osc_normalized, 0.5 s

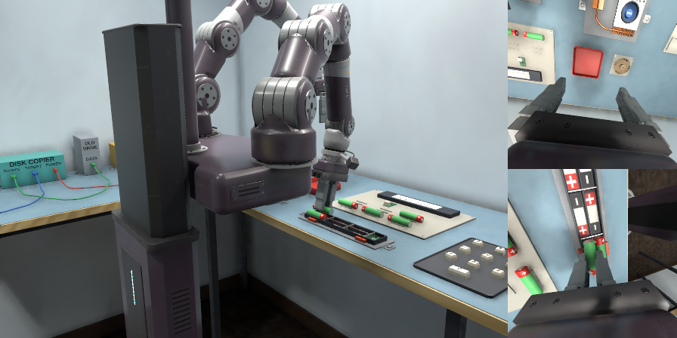R 332 -8 35, -25 -1 -97, -97 -2 25, 17. L 502 236 236, 0 0 -100, 0 100 0, 94. Base. Camera -461 -868 431, 54 81 -24, 83 -56 -3

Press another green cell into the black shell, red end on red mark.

[-0.001, 0.000, -0.058, -0.003, 0.005, 0.015, 0.42, 0.000, 0.000, 0.000, 0.000, 0.000, 0.000, -1.00, 0.000, 0.000, 0.000]
